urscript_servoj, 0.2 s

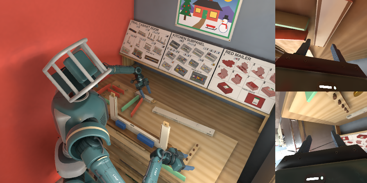R joints 55 64 -76 121 11 -58 78, 533 -260 165, 85 0 -53, 0 100 0, 66. L joints 56 61 -67 53 115 -64 102, 535 471 56, 30 -44 -85, 83 56 0, 69. Torso joints 430. Base. Camera 69 -860 1154, 22 76 -61, 96 -26 3
servoj([0.9624, 1.1154, -1.3317, 2.1151, 0.1911, -1.0092, 1.3637]) # right
rq_move(102) # right
servoj([0.9697, 1.0616, -1.1708, 0.9184, 2.0009, -1.1121, 1.7762]) # left
rq_move(95) # left
set_torso([0.430])
set_base([0.000, 0.000, 0.0000])

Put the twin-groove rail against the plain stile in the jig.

servoj([0.9370, 1.0363, -1.1625, 0.8795, 2.0108, -1.0937, 1.7385]) # left
